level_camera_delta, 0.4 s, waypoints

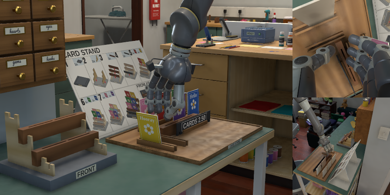R 53 349 1371, -24 96 12, -47 -22 86, 27, tips 0 -26 176, 30 24 178, 0 24 178, -30 24 178. Base. Camera 448, 0 22 98, 100 0 0

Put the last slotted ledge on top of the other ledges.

R513520527502454490500t500500500i500500500m500500500r500500500 B500500500
